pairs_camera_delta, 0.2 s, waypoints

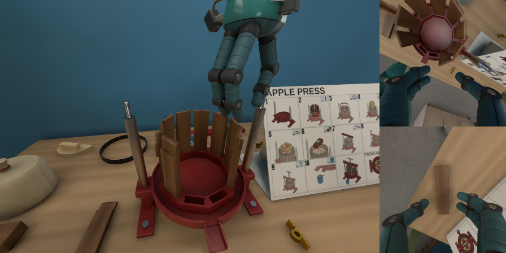R 501 163 252, 0 88 47, -73 -32 60, 54, tips 0 -36 146, 12 35 146, -12 35 147. L 87 -37 210, 5 90 43, 81 -29 51, 48, tips 0 33 145, 12 -32 147, -12 -32 146. Base. Head 0 28. Camera 344, 0 -88 -47

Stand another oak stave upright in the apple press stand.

R: position x=+0 y=+6 z=+2 rotation rx=+0.0 ry=-0.1 rz=+0.0 grip=+1 thumb thumb_x=+0 thumb_y=+0 thumb_z=+0 index index_x=+0 index_y=+0 index_z=+0 middle middle_x=+0 middle_y=+0 middle_z=+0 | L: position x=+0 y=+1 z=+1 rotation rx=-0.1 ry=+0.1 rz=+0.1 grip=+1 thumb thumb_x=+0 thumb_y=+0 thumb_z=+0 index index_x=+0 index_y=+0 index_z=+0 middle middle_x=+0 middle_y=+0 middle_z=+0 | base forward=+0 left=+0 turn_left=+0.0 | head pan=+0.1 tilt=-0.4
